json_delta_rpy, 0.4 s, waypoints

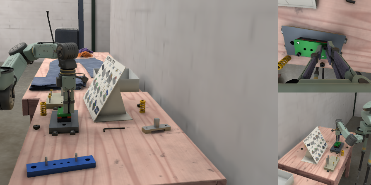R 493 -53 87, -1 0 -100, -26 -97 0, 16. Base. Camera -3 -1259 497, 56 79 -25, 82 -58 4

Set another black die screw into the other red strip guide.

{"arm": {"position": {"x": 2.1, "y": -0.7, "z": -1.3}, "rotation": {"roll": 0.2, "pitch": -0.3, "yaw": 52.1}}, "base": {"forward": 0.1, "left": 0.2, "turn_left": 0.0}}
